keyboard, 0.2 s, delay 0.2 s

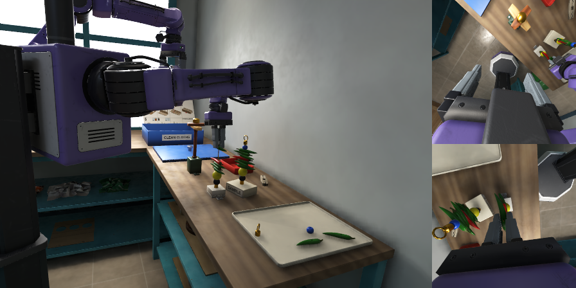R 24 226 952, 8 98 -18, -92 0 -40, 14. L -183 -18 1119, 0 100 0, 81 0 -58, 94. Base. Camera 426, 1 23 97, 100 -6 0

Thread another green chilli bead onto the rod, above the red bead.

R> f7 x4
